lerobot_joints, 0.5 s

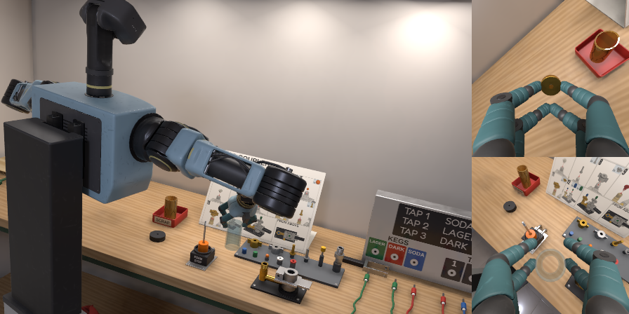R joints 45 84 -74 129 -106 31 -99, 412 -200 1058, 39 51 -77, 80 -60 0, 38, tips 19 -27 131, 19 27 131, -19 30 132, -19 -30 132. L joints 49 79 -80 125 29 -58 133, 462 328 1026, 56 12 -82, -29 -90 -33, 23, tips 19 20 131, 19 -19 130, -19 -6 126, -19 5 126. Torso joints 881. Base. Camera -719 -968 1730, 78 54 -33, 60 -79 11
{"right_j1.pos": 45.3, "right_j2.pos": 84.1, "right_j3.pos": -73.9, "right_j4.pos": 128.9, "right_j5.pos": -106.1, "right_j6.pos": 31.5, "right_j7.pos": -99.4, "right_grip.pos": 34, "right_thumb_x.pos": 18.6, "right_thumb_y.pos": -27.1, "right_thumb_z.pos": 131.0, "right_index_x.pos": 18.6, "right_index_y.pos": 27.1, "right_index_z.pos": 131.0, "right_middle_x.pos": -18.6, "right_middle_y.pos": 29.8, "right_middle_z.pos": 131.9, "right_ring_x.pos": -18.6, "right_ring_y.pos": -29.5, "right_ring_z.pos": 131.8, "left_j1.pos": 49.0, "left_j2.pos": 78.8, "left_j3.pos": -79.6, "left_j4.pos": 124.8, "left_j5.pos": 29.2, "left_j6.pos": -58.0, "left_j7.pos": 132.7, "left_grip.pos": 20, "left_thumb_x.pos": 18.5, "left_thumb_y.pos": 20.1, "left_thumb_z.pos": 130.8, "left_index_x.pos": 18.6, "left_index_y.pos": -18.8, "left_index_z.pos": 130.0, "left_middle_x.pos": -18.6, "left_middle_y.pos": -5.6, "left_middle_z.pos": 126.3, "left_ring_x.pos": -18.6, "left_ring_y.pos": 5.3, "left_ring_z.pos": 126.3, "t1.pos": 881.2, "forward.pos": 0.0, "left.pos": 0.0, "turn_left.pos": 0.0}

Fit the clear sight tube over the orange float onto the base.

{"right_j1.pos": 57.5, "right_j2.pos": 66.9, "right_j3.pos": -71.7, "right_j4.pos": 133.0, "right_j5.pos": -113.4, "right_j6.pos": 50.2, "right_j7.pos": -80.1, "right_grip.pos": 34, "right_thumb_x.pos": 18.6, "right_thumb_y.pos": -26.6, "right_thumb_z.pos": 130.8, "right_index_x.pos": 18.6, "right_index_y.pos": 27.5, "right_index_z.pos": 130.4, "right_middle_x.pos": -18.6, "right_middle_y.pos": 18.6, "right_middle_z.pos": 128.7, "right_ring_x.pos": -18.6, "right_ring_y.pos": -19.4, "right_ring_z.pos": 128.7, "left_j1.pos": 48.9, "left_j2.pos": 78.8, "left_j3.pos": -79.7, "left_j4.pos": 124.7, "left_j5.pos": 29.0, "left_j6.pos": -57.9, "left_j7.pos": 132.8, "left_grip.pos": 6, "left_thumb_x.pos": 18.5, "left_thumb_y.pos": 2.5, "left_thumb_z.pos": 124.5, "left_index_x.pos": 19.6, "left_index_y.pos": 9.3, "left_index_z.pos": 115.9, "left_middle_x.pos": -18.6, "left_middle_y.pos": 6.7, "left_middle_z.pos": 119.1, "left_ring_x.pos": -18.6, "left_ring_y.pos": -7.6, "left_ring_z.pos": 118.4, "t1.pos": 882.3, "forward.pos": -0.2, "left.pos": 0.0, "turn_left.pos": 0.0}
